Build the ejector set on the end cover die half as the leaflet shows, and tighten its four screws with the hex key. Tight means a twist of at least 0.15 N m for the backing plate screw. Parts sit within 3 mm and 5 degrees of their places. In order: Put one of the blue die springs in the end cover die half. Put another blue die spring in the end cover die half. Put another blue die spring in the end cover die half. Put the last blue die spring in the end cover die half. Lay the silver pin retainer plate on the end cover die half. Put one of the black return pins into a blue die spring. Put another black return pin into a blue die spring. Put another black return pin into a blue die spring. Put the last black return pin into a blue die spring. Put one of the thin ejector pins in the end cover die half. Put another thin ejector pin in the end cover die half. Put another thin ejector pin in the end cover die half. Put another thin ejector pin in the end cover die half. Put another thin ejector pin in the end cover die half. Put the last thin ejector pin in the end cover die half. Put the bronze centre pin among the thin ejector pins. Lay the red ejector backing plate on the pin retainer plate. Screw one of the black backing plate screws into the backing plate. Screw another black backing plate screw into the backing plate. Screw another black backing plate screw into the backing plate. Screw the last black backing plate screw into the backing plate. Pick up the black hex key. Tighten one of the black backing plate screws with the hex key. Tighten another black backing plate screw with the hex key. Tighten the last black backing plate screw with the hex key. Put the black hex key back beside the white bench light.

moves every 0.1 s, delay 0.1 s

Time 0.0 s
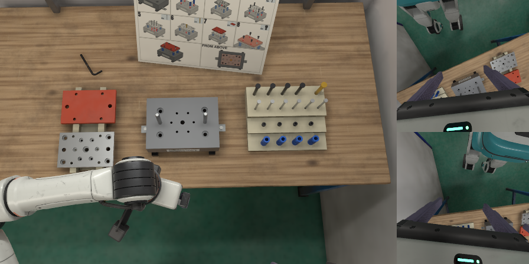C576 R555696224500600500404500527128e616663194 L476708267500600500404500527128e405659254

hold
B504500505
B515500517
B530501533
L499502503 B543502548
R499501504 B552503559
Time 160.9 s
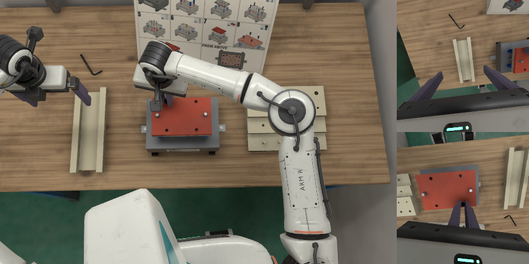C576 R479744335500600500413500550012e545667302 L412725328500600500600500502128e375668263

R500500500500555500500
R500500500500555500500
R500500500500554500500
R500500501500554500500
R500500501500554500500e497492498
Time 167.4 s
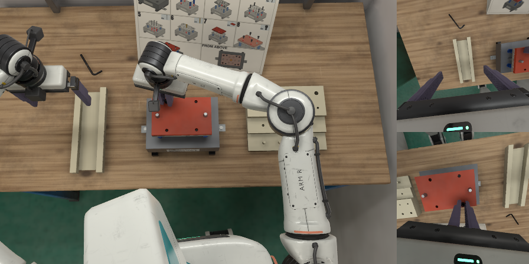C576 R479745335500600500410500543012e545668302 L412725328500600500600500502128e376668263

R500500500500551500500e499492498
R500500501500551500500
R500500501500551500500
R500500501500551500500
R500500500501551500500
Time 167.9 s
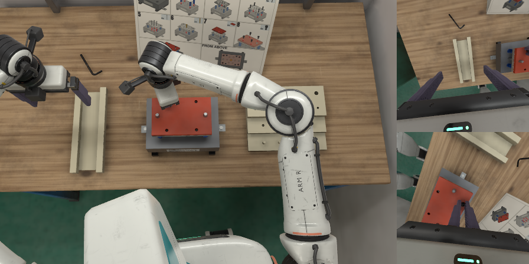C576 R479745335500600499494501600012e545665301 L412725328500600500600500502128e376668263

R500500500501552500500
R500500501500552500500
R500500500500551500500
R500500500500551500500e497492498
R500500501500551500500
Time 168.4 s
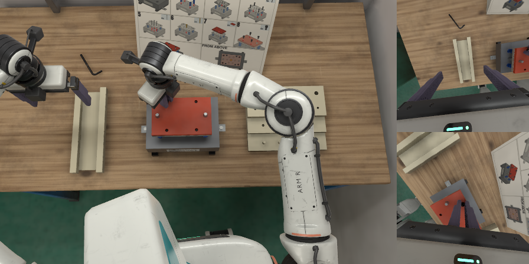C576 R479745335500600500579500561012e544661301 L412725328500600500600500502128e376668263

R500500501500551500500
R500500501500551500500
R500500500500551499500
R500500500500552499500
R500500500501552500500e495488496
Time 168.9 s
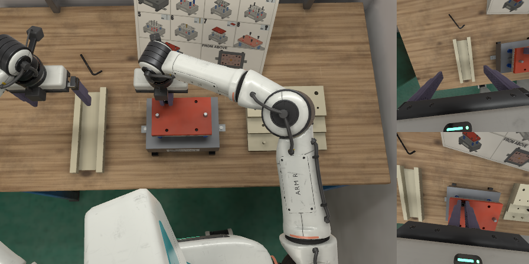C576 R479745335500600499595500470012e542658300 L412725328500600500600500502128e376668263

R500500500501551500500
R500500500500551500500
R500500500500551500500
R500500500500551499500
R500500500500548499508
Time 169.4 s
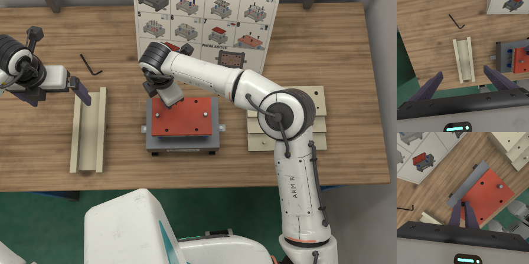C576 R479745335500600500539500408012e539653297 L412725328500600500600500502128e376668263

R500500500500530500500
hold
R500500500500501500500
hold
R500500500
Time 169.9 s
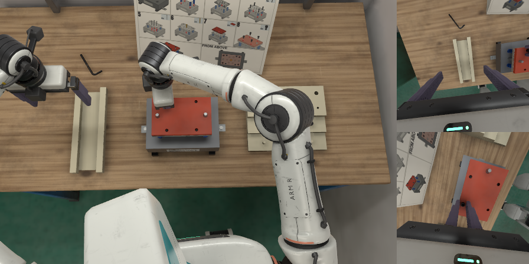C576 R479745335500600500513500401020e538652297 L412725328500600500600500502128e376668263

R500500500500496500500
R500500500500478500500
R500500500500458500500
R501500500500449500500
R500500500500447500500
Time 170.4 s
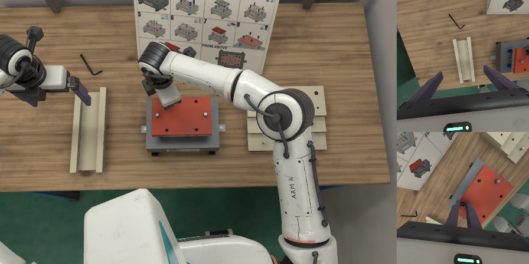C576 R479745335500600500568500427020e540655298 L412725328500600500600500502128e375668263

R500500500500446500500
R500501500500447500500
R500500501500447500500
R500500500500447500500e502505502
R500500500500447500500
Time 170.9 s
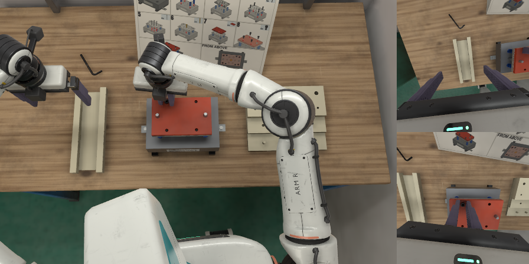C576 R479745335500600500600500509020e542659300 L412725328500600500600500502128e375667263

R500500500500447500500
R500500500500447500500
R500500500500447500500
R500500500500447500500
R500501500499447500500
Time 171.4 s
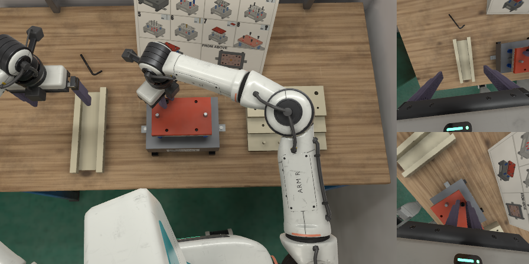C576 R479745335500600500537500593020e544663301 L412725328500600500600500502128e375667263

R500500500500447500500
R500500500500450500500
R500500500500469500500
R500500500500489500500
R500500500
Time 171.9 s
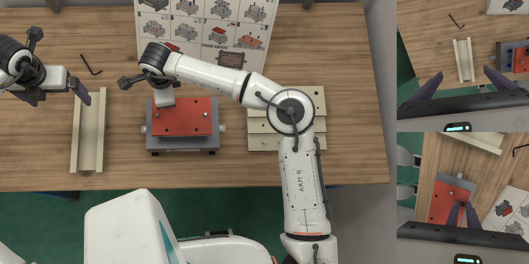C576 R479745335500600500480500598020e545665302 L412725328500600500600500502128e375667263

hold
R500498500
R501489500e501491498
R505479500500498500504
R518481498500491500500
